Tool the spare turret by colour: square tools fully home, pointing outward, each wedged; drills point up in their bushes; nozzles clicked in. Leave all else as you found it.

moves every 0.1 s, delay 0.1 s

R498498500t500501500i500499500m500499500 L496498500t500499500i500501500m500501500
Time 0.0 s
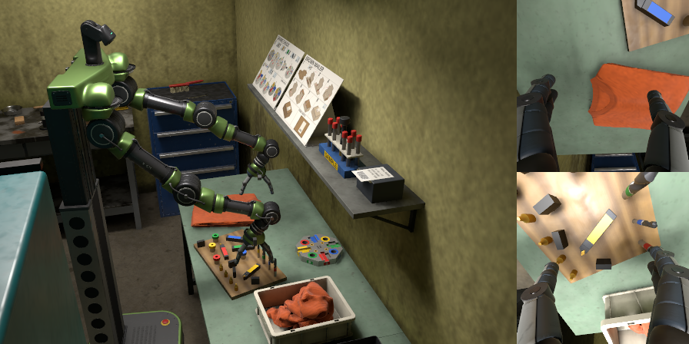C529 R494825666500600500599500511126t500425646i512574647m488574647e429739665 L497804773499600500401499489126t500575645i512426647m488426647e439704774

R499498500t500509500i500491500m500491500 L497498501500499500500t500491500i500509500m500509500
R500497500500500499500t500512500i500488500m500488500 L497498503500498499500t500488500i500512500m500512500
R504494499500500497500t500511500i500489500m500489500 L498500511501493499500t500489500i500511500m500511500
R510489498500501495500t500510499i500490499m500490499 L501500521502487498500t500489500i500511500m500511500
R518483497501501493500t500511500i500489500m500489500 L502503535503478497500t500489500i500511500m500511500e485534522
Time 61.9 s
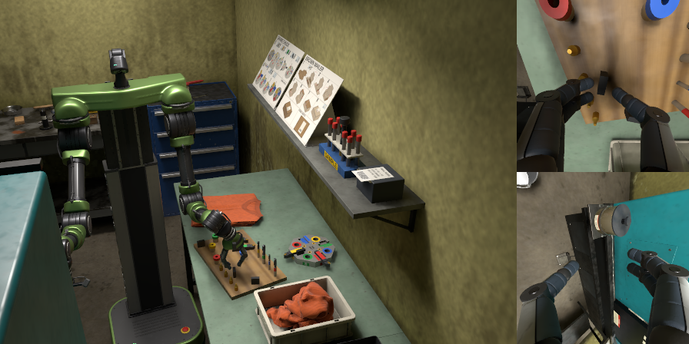C529 R343796550517574435520433429070t500456646i512543647m488543647e322771655 L472834671500600500598500519025t500522646i512479647m488479647e421800744

L500499501
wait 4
L501500501
hold
hold
hold
L500503501500505499500t500499500i500501500m500501500
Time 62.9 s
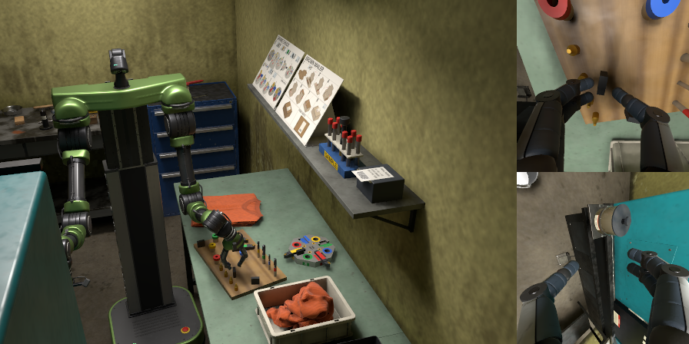C529 R343796550517574435520433429070t500456646i512543647m488543647e322771655 L472834671500600500598500519025t500522646i512479647m488479647e421800744

L499506500500509499500t500495499i500505499m500504499
L499511500500509499500t500499500i500501500m500501500
L499513501i500501500m500501500
L500513501t500501500
L500510501
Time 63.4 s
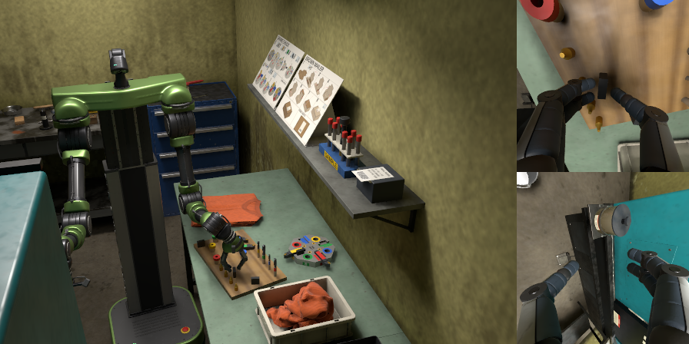C529 R343796550517574435520433429070t500456646i512543647m488543647e322771655 L472838671501600500599499510021t500520645i512481647m488481647e420801746

hold
L500502501
hold
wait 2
Lt500496500i500505500m500505500
hold
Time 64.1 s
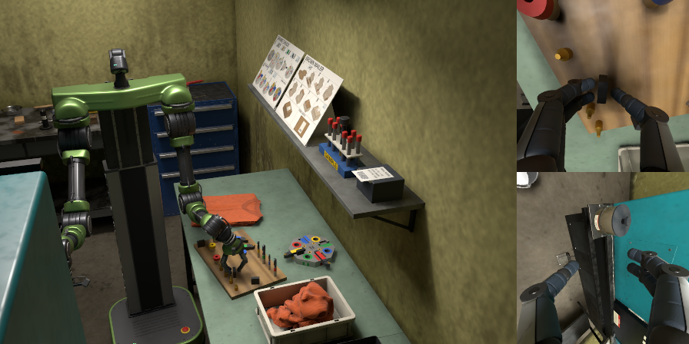C529 R343796550517574435520433429070t500456646i512543647m488543647e322771655 L472840670501600500599499510021t500520645i512481647m488481647e420801747

Lt500496500i500505500m500505500
Lt500496500i500506500m500505500
Lt500496500i500506500m500505500
Lt500495500i500506500m500505500
Lt500497499i500503499m500503499
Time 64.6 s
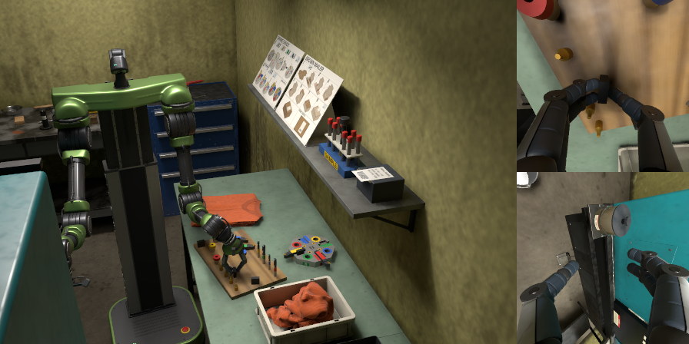C529 R343796550517574435520433429070t500456646i512543647m488543647e322771655 L472840670501600500599499510010t500515646i512487647m488487647e420801747

L500499501t500491496i500506497m500506497
L502497502t500486493i500510495m500510495
L507492503500499500500t500485493i500511494m500511495
L520479507499498500500i500513495m500512495
L535467512499496500500
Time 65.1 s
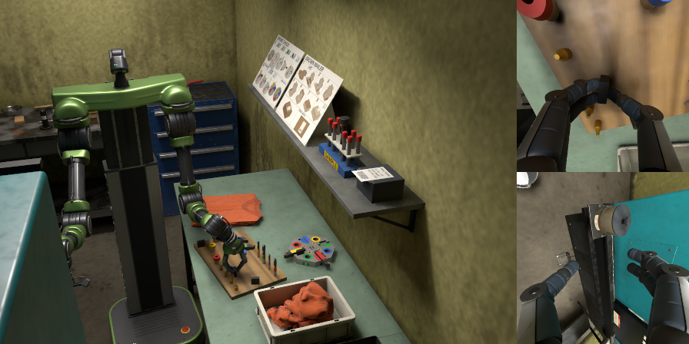C529 R343796550517574435520433429070t500456646i512543647m488543647e322771655 L473840671501600500599499510008t500513645i512488647m488488647e420801746

L551456517500495500500i500513495
L563451521500494500500
L570453523500494500500
L573460525499494500500
L573472525498493500500
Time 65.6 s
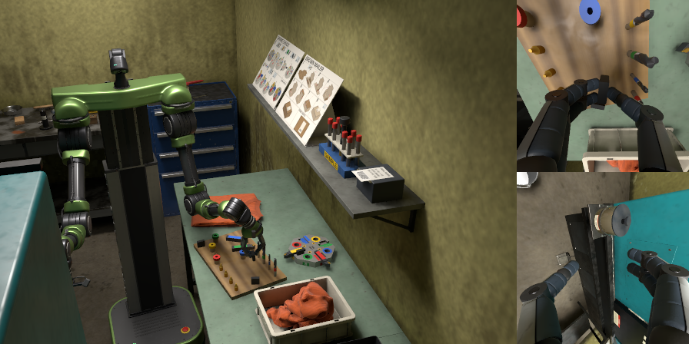C529 R343796550517574435520433429070t500456646i512543647m488543647e322771655 L495822678500600499598500518007t500513645i512488647m488488647e430798740

L573484525497493499500
L573493525496493499500
L573498525496493499500
L573502525495493499500
L573508525495493499500
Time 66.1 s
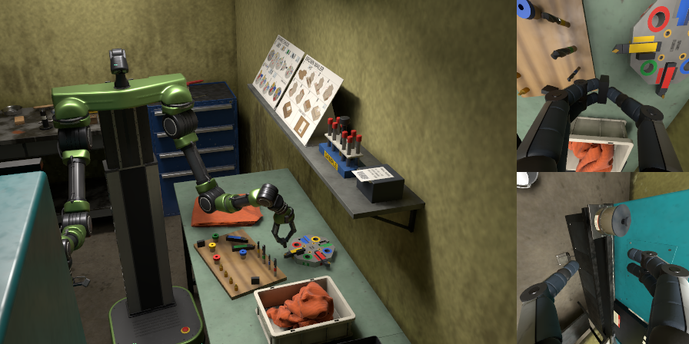C529 R343796550517574435520433429070t500456646i512543647m488543647e322771655 L528815688500600495596502528007t500513645i512488647m488488647e448791735

L572520524495493499500
L570532523495493499500
L561539520495494498500
L549540517496495498500
L532530511497497498500
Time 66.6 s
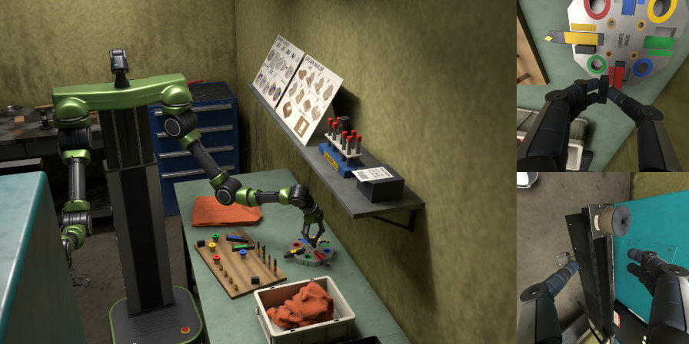C529 R343796550517574435520433429070t500456646i512543647m488543647e322771655 L561825698501599488592504538007t500513645i512488647m488488647e467781736

L517518506498498499500
L506508502
hold
hold
hold
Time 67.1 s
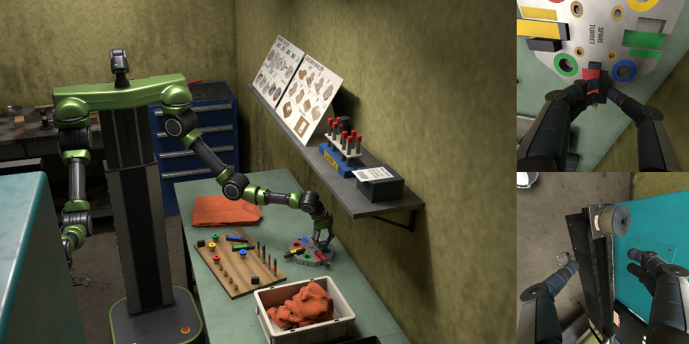C529 R343796550517574435520433429070t500456646i512543647m488543647e322771655 L570834701502599485591505541007t500513645i512488647m488488647e473776737

hold
hold
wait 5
L498497500
hold
hold
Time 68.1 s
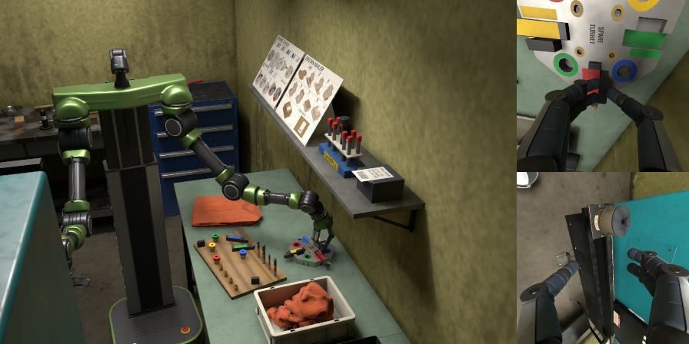C529 R343796550517574435520433429070t500456646i512543647m488543647e322771655 L570834701502599485591504541007t500513645i512488647m488488647e473776737

hold
L498499501
L498501500500500499500
L499503500
L498504500500499498500
L498505500
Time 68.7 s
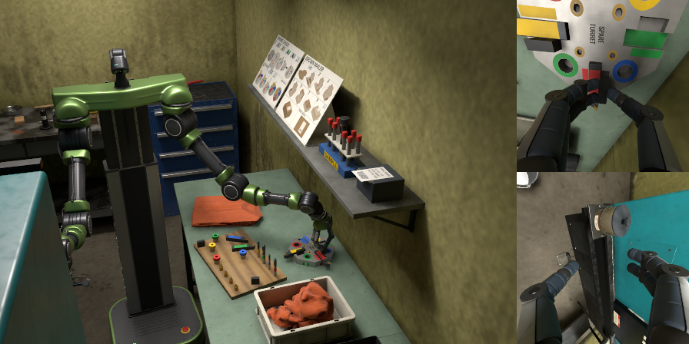C529 R343796550517574435520433429070t500456646i512543647m488543647e322771655 L570835701503599485591504541007t500513645i512488647m488488647e473776737

L497505500
L498504500500500500500t500487495i500514494m500513495
L498503501
L498501502
L498500502501500500500
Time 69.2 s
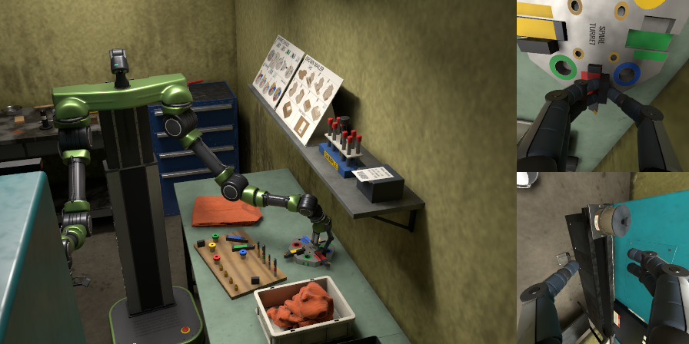C529 R343796550517574435520433429070t500456646i512543647m488543647e322771655 L569837701504599485591503541007t500513645i512489647m488488647e472777737

L498500502
L498500501503500502500
L499501500505500503500
L499501499507500503500
L499501498507500503500
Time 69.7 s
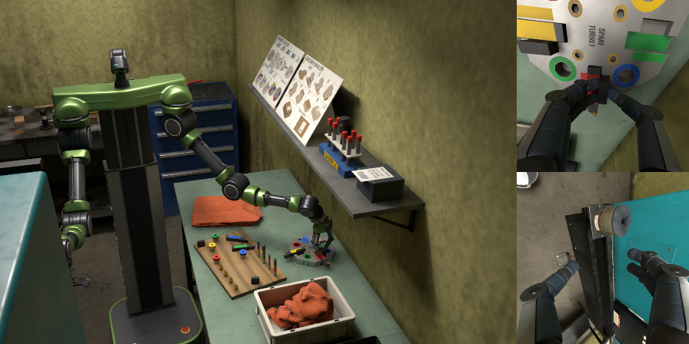C529 R343796550517574435520432429070t500456646i512543647m488543647e322771655 L569838701502599490591503541007t500513645i512489647m488489647e473775736

L499502498507500503500
L500502498505500503500
L500504499
L500505499502500501500
L499505500
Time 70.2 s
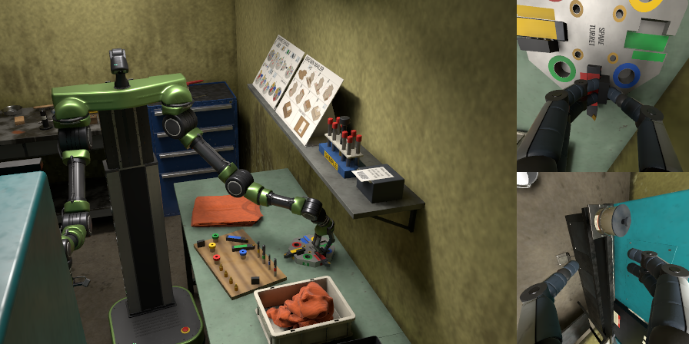C529 R343796550517574435520433429070t500456646i512543647m488543647e322771655 L570838700498600498591503542007t500513645i512489647m488488647e478769732

hold
hold
hold
L498501501500501499500t500492497i500508497m500508497
L498498501501501498500t500499500i500501500m500501500
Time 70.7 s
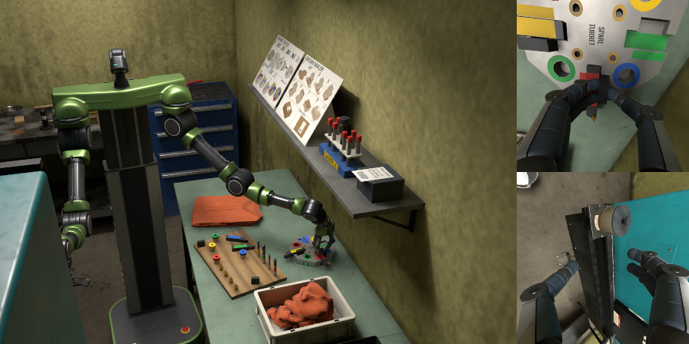C529 R343796550517574435520432429070t500456646i512543647m488543647e322771655 L570839700498600499591503542007t500513645i512489647m488488647e479768731

L498495501t500501500i500499500m500499500
L498492501501500498500t500502500i500498500m500497500
L499488502t500502500i500497500m500497500
L500486502
L503488503
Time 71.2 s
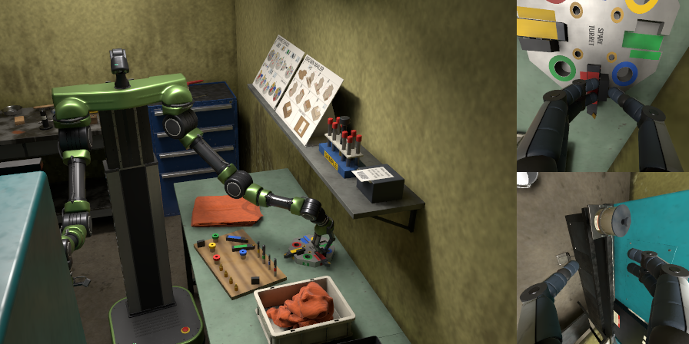C529 R343796550517574435520433429070t500456646i512543647m488543647e322771655 L570836700500600500591500541013t500517645i512486647m488486647e477770731

L506493504i500498500m500498500
L508498504
L506501504
L503504502
L498506501
